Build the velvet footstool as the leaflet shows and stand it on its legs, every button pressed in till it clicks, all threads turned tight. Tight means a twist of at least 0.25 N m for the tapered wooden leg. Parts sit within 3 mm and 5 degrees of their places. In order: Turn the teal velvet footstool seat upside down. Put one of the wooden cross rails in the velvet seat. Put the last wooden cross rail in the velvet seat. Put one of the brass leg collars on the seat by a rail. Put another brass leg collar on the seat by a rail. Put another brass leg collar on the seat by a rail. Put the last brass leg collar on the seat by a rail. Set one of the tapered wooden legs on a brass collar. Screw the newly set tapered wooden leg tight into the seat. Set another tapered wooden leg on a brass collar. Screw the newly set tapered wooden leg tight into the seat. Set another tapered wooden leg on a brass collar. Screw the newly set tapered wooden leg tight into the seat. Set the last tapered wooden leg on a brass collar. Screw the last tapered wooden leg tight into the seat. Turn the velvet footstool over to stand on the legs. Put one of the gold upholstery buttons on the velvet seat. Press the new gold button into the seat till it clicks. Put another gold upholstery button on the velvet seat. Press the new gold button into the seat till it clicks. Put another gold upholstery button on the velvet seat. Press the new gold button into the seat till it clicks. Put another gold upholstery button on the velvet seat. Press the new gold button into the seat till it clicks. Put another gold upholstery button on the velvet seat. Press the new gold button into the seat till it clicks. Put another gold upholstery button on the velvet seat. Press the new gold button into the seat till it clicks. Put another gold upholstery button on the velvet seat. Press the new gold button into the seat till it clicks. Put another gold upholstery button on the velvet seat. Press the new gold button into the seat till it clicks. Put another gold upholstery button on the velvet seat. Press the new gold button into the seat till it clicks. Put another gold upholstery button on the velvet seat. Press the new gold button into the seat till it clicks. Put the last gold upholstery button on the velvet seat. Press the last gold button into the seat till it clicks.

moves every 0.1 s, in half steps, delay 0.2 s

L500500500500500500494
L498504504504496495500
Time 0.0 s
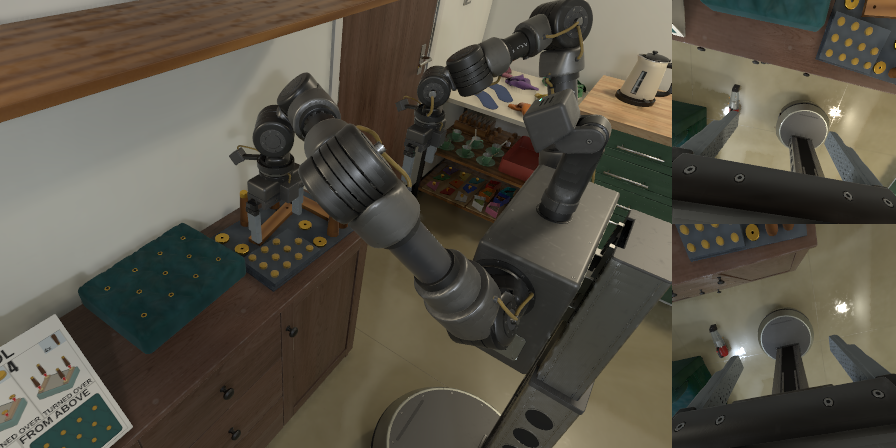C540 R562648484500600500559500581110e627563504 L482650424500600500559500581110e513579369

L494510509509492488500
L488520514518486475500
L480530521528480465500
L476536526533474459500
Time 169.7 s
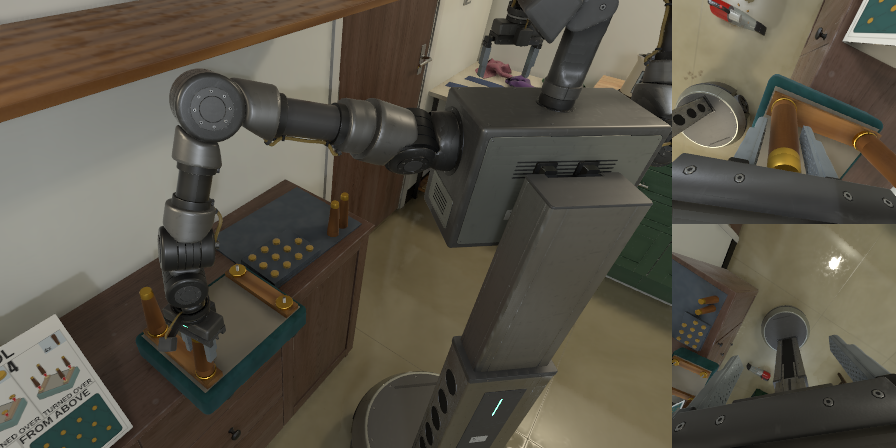C540 R613601526500600500599500515110e674516495 L447702381500600500412500548044e459575404

L500502500500454500500
L500500500500412500500e512494474
L500500500498388500500
L502498500498382500500
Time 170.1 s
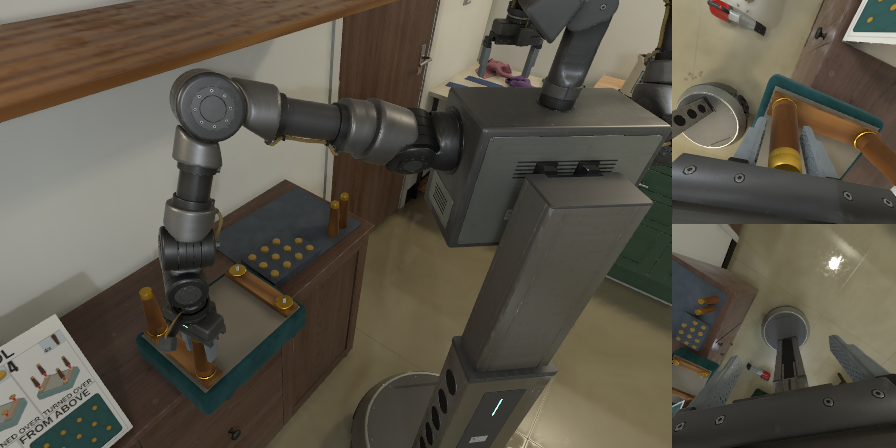C540 R614601526500600500599500515110e674516495 L447702381500600500408500539044e460575404

L502500500500380500500e519494465
L500498500500382500500
L500500500500384500500
L500500500500384500500
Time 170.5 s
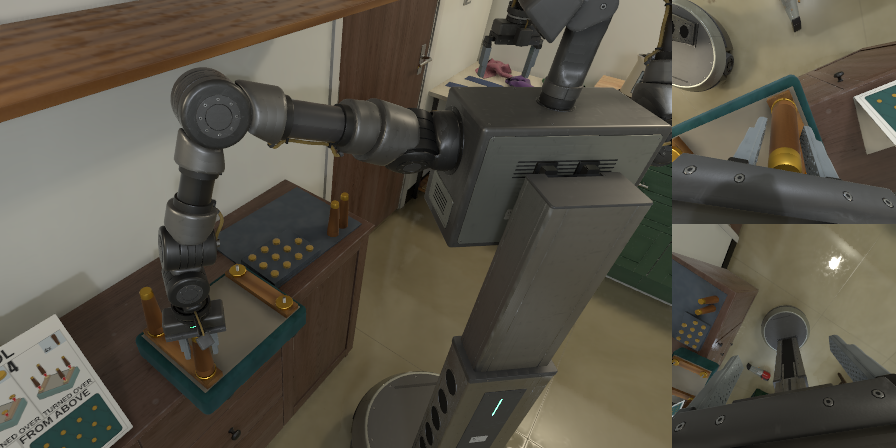C540 R614601526500600500599500515110e674516495 L447702381500600500408500460044e463573397

L500500500500384500500e523498462
L500498500498382500500
L500498500498384500500
L500500500500384500500
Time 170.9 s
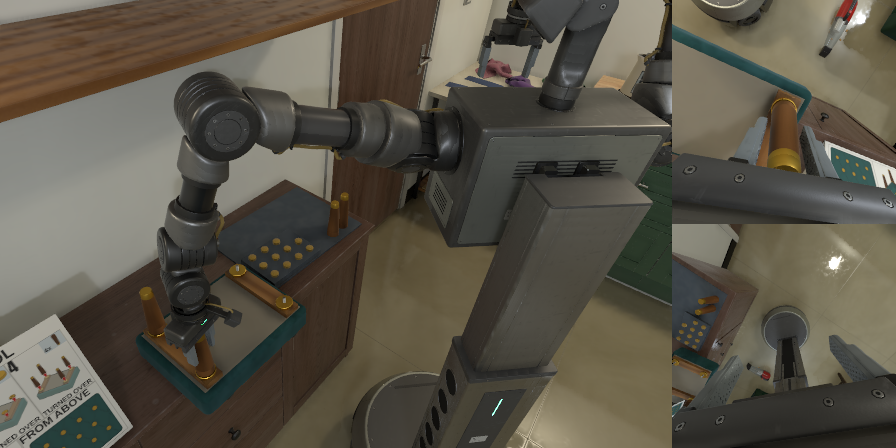C540 R613601526500600500599500515110e674516495 L447702381500600500467500406044e467573390

L500500500500384500500
L500500500500382500500
L500498500500382500500
L500500500500384500500e527512462
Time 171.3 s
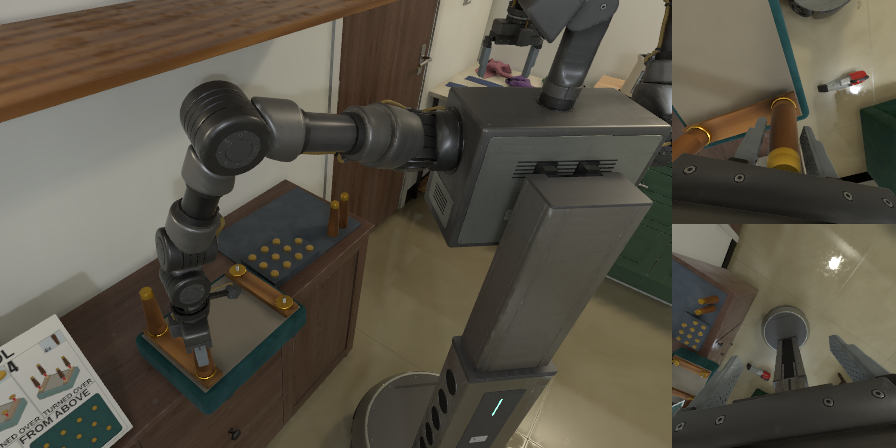C540 R614601526500600500599500515110e674516495 L447702381500600500547500412044e471574383

L502500500498382500500
L502500500498384500500
L500498500500382500500
L500500500500382500500
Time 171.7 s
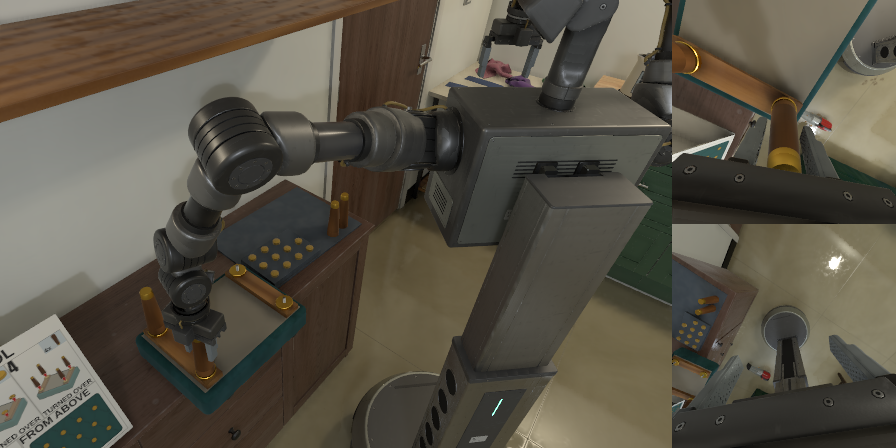C540 R614601526500600500599500515110e674516495 L447702381500600500597500475044e476577376

L500500502500382500500
L500500500500384500500
L500498500500384500500
L500500500500382500500
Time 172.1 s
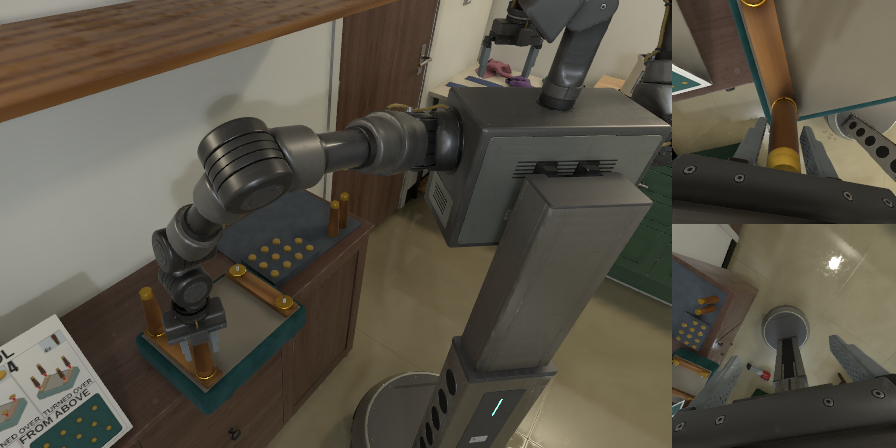C540 R614601526500600500599500515110e674516495 L447702381500600500584500555044e480580370

L500500500500382500500
L500500500500390500500
L500500500500428500500
hold
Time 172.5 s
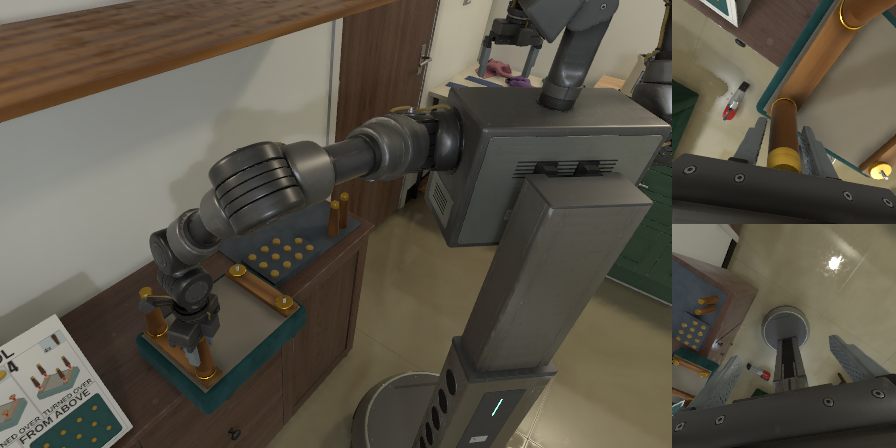C540 R614601526500600500599500515110e674516495 L447702381500600500517500599044e484586365

hold
L502498500500500500460
L502498500500500500460
L500500500500500500460
hold
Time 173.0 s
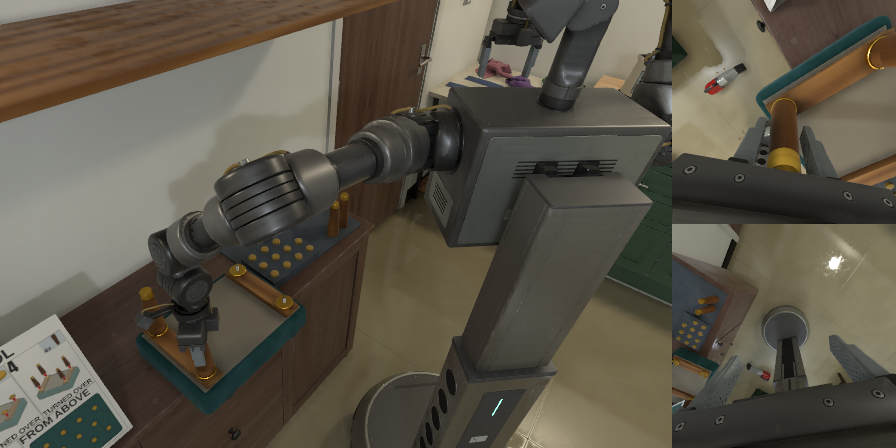C540 R614601526500600500599500515110e674516495 L447702381500600500485500599044e486588363

L500500500500500500467
hold
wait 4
L500500500500546500500
L500500500500592500500
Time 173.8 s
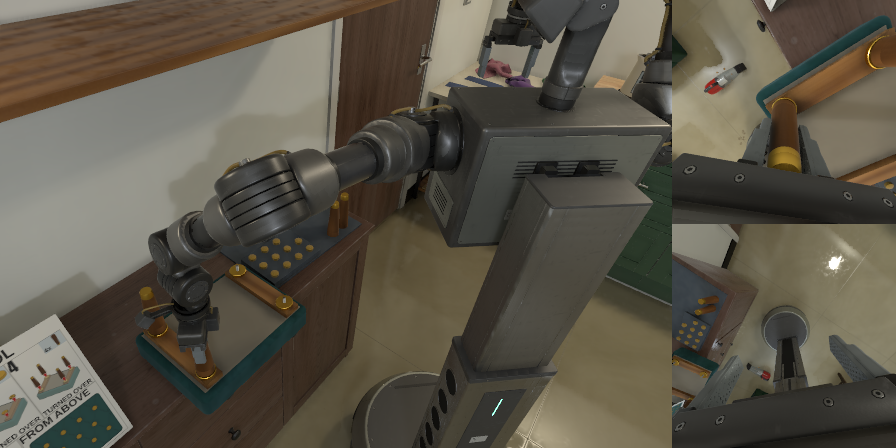C540 R614601526500600500599500515110e674516495 L447702381500600500485500599032e486588363

L500500500500616500500
L500500500500618500500e483478521
L500500500500618500500
L500500500500618500500
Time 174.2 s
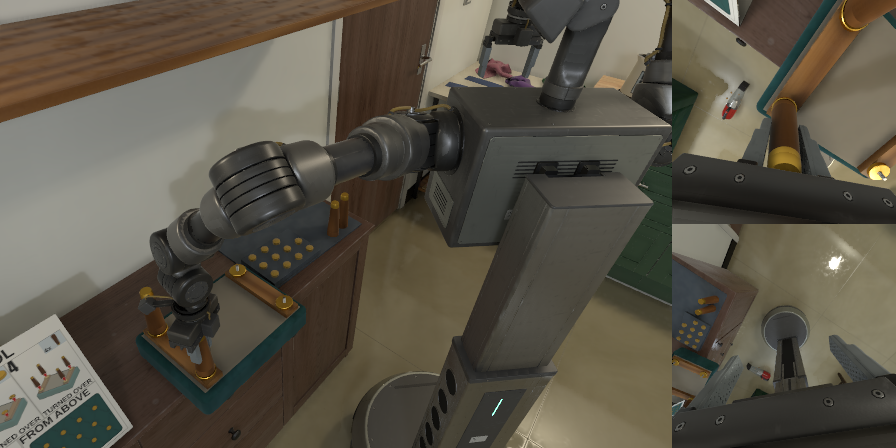C540 R614601526500600500599500515110e674516495 L447702381500600500535500594032e483584366

L500500500500618500500
L500500502500618500500
L500500502498618500500
L500500502498618500500
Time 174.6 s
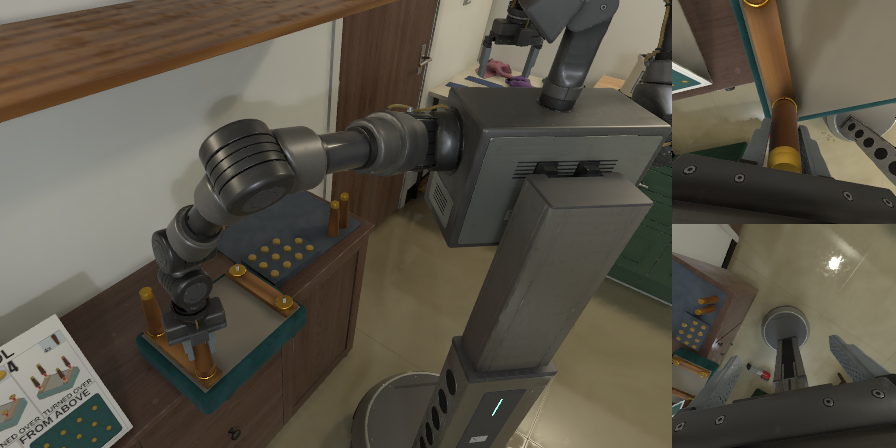C540 R614601526500600500599500515110e674516495 L447702381500600500593500538032e480580371

L502500502500618500500
L502500502500618500500
L502500502500618500500
L502500502500618500500
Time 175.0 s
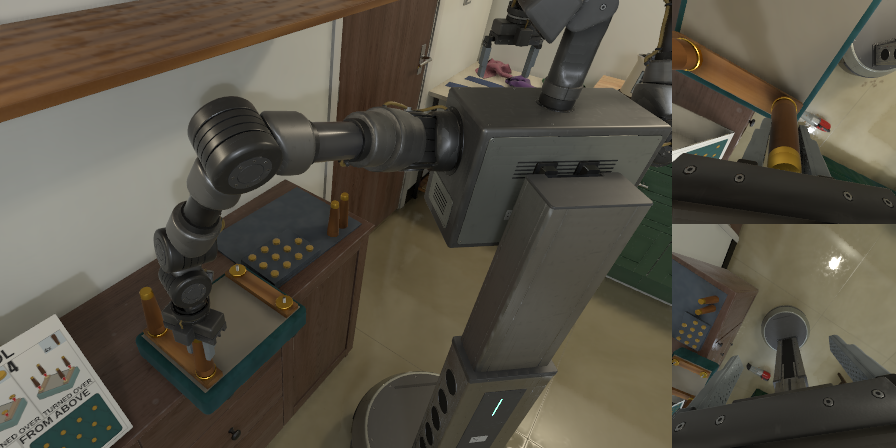C540 R613601526500600500599500515110e674516495 L446702381500600500591500458032e475576378

L502500502500618498500e478496532
L502500502500618498500
L502500500500618500500
L502500500500616500500
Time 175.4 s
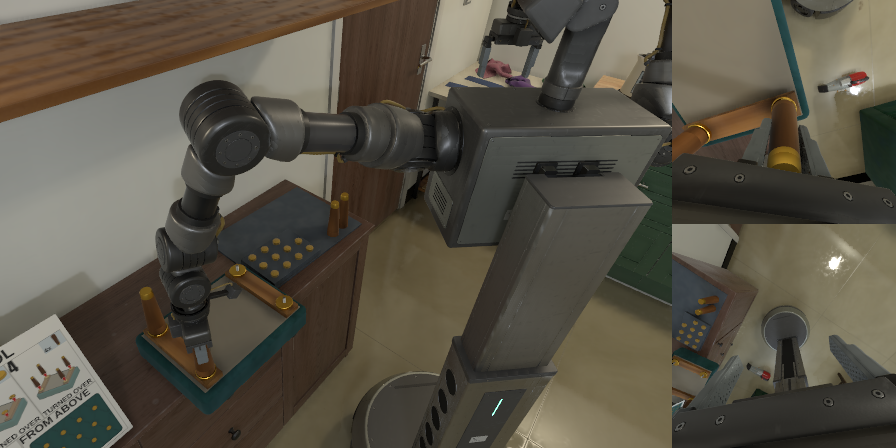C540 R613601526500600500599500515110e674516495 L446702381500600500530500405032e470573385

L502500500500616500500
L502500500498618500500
L502500500498618500500
L502500500498618500500e482504531
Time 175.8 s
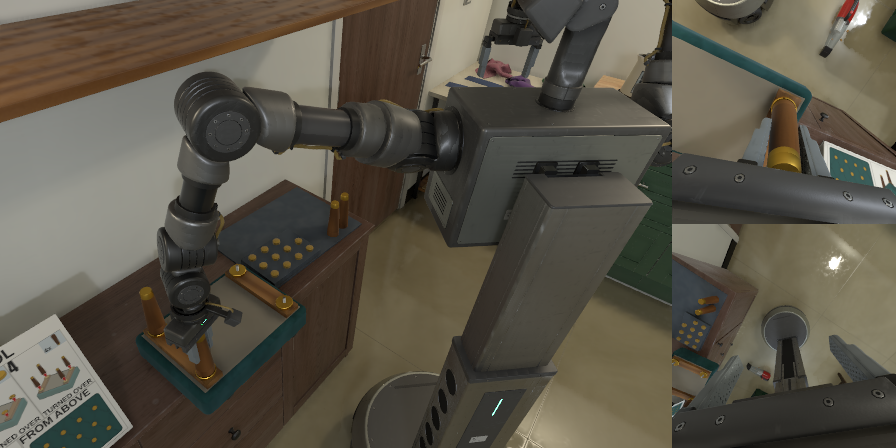C540 R613601526500600500599500515110e674516495 L446702381500600500450500413032e466573392

L502498500498616500500
L502498500498618500500
L502498500500618500500
L502498500500610500511
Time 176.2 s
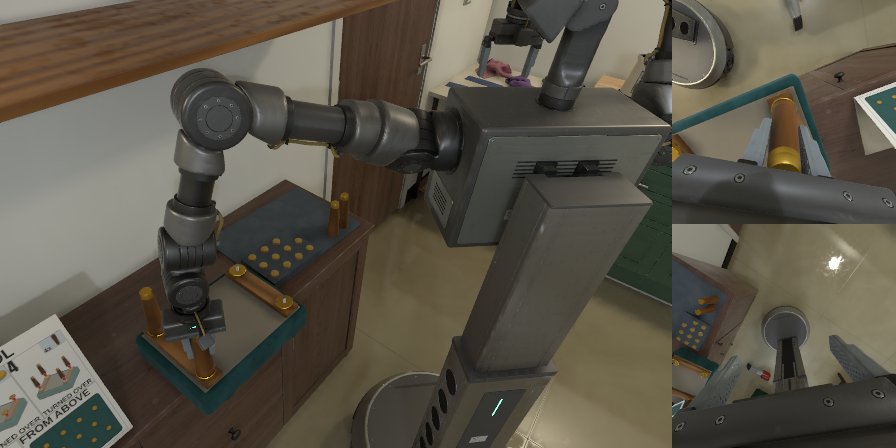C540 R613601526500600500599500515110e674516495 L447702381500600500402500478032e462573399

L502498500500570500500
L500498500500530500500
hold
L502500498500494500500
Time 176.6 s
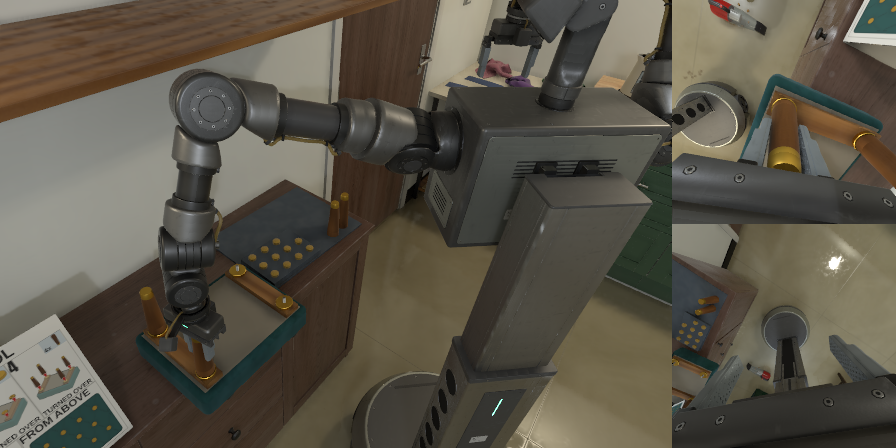C540 R613601526500600500599500515110e674516495 L447702381500600500412500547033e459575405

L502500498500456500500e508494485
L500500500500418500500
L500500500500394500500
L500500500498390500500e517492467
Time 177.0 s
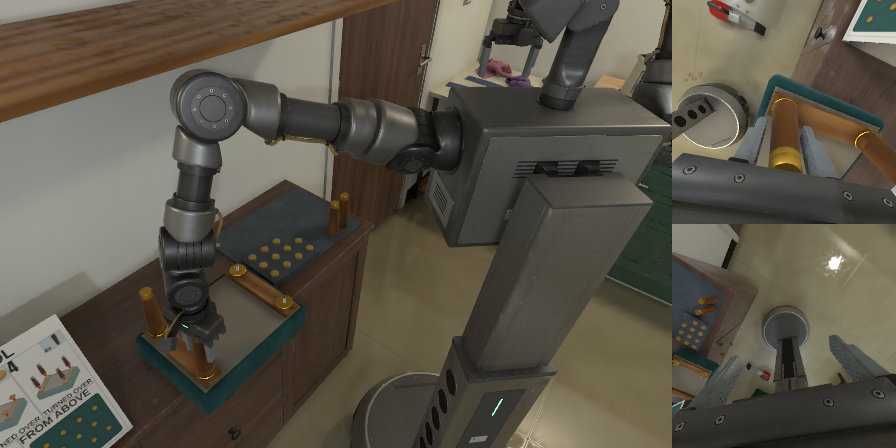C540 R614601526500600500599500515110e674516495 L447702381500600500408500540043e460575404

L500498500498390500500
L500498500500390500500
L502500500500392500500
L500500500500392500500
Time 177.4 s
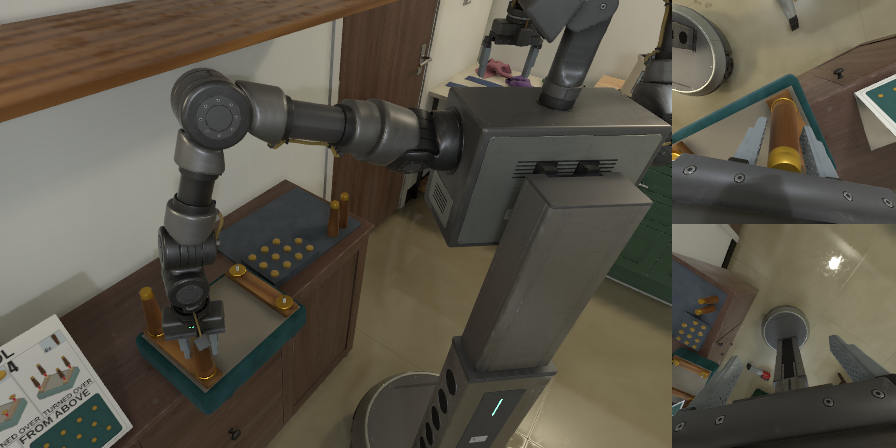C540 R614601526500600500599500515110e674516495 L447702381500600500406500466043e463573397

L500500502500390500500
L500498500500392500500
L500500500500390500500e521502464
L500500500498390500500
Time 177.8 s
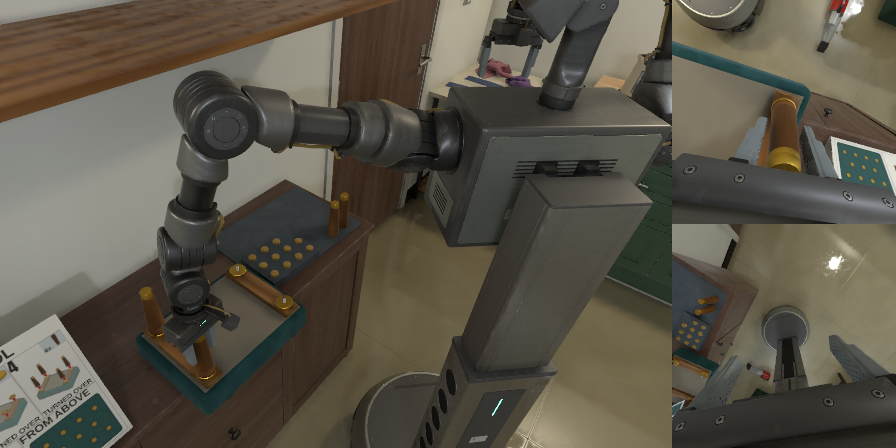C540 R613601526500600500599500515110e674516495 L447702381500600500456500410043e466573391

L500500500498390500500
L500498500500390500500
L500498500500392500500
L500500500500390500500
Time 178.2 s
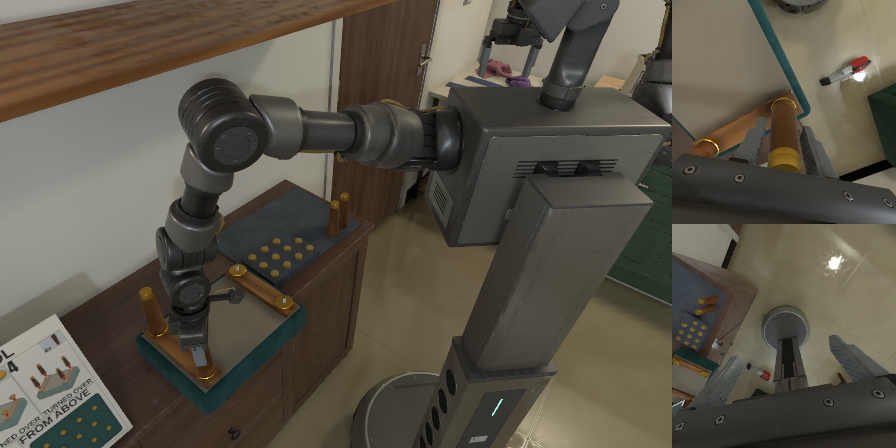C540 R614601526500600500599500515110e674515495 L447702381500600500531500405043e470574385

L502500500500390500500e523514466
L502500500500390500500
L500500500498392500500
L500500500498392500500
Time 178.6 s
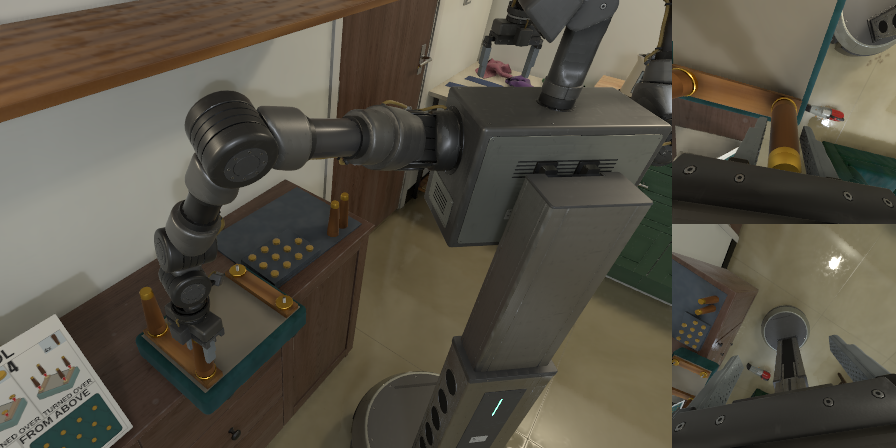C540 R614601526500600500599500515110e674516495 L447702381500600500589500453043e474576378

L500500500500392500500
L500498502500390500500
L500498500500390500500
L500500500500392500500
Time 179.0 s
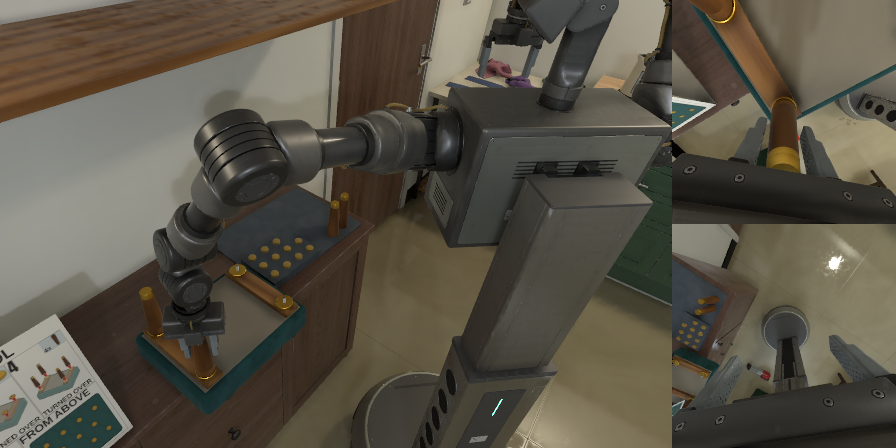C540 R614601526500600500599500515110e674516495 L447702381500600500596500528043e479579372

L500500500500390500500
L500500500500398500500e522528472
L500500500500434500500
L502500500500472500500
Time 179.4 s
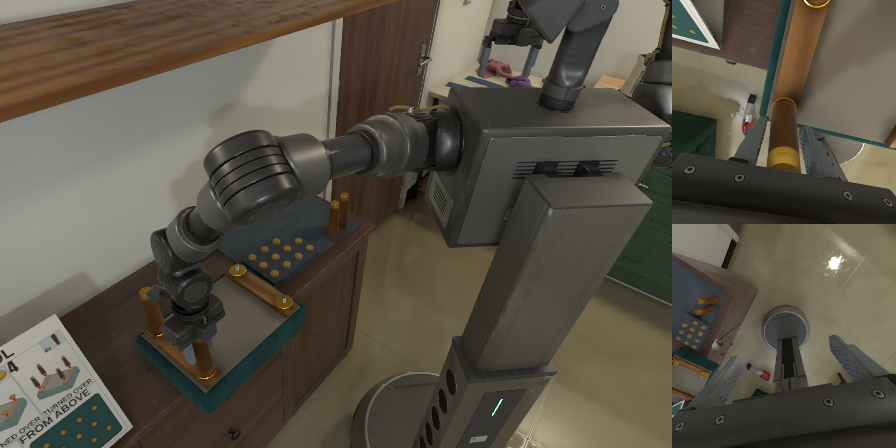C540 R614601526500600500599500515110e674516495 L447702381500600500549500587043e482583367

hold
L500500500500500500460
L500500500500502500460
L500500500500502500460
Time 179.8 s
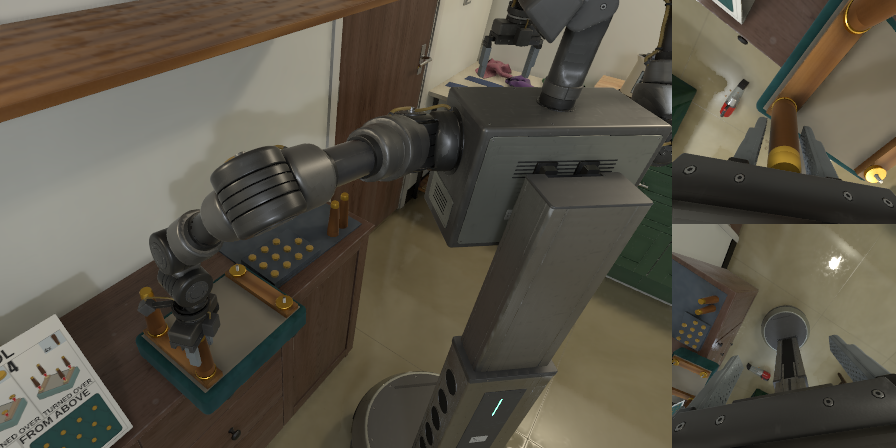C540 R614601526500600500599500515110e674516495 L447702381500600500521500598043e485586365

L500498500500500500462
hold
hold
hold
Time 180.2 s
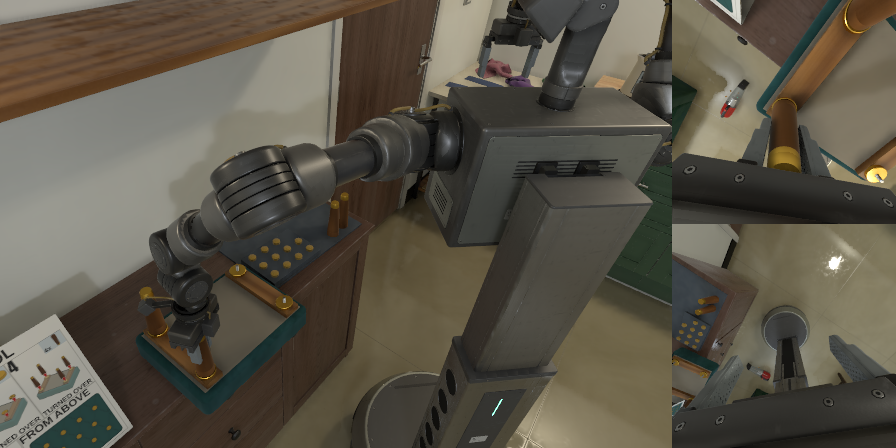C540 R614601526500600500599500515110e674516495 L447702381500600500522500598032e484586365

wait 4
L500498500500544500500
L500498500500586500500
L500498500500608500500
L500498500500610500500
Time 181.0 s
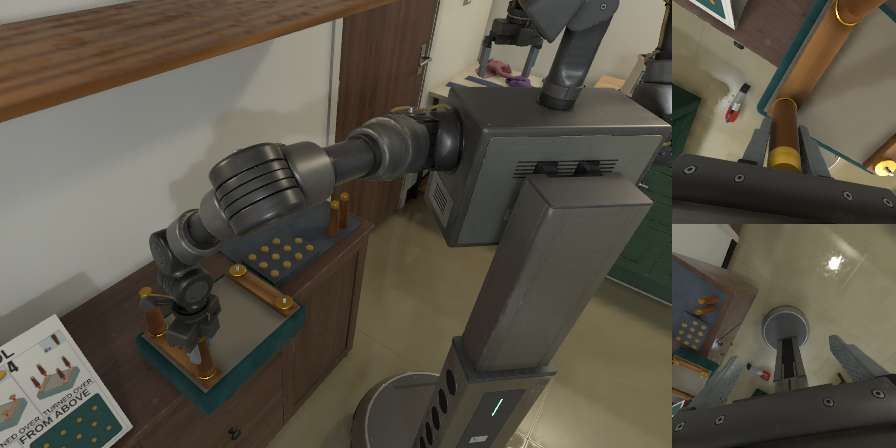C540 R614601526500600500599500515110e674516495 L447702381500600500540500592032e484585365

L500498500500610500500
L500498500500610500500
L500498502500610500500
L500498502500610500500
